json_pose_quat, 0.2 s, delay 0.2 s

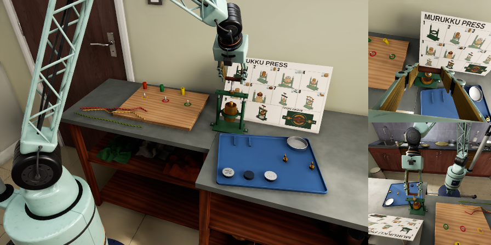R 688 -510 286, 53 0 -85, -1 -100 0, 69. Base. Camera -412 -680 806, 77 29 -57, 33 -94 -3
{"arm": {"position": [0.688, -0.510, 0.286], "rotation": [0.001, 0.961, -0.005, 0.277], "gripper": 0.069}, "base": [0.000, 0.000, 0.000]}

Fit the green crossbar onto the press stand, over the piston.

{"arm": {"position": [0.687, -0.509, 0.283], "rotation": [0.000, 0.961, -0.004, 0.277], "gripper": 0.059}}
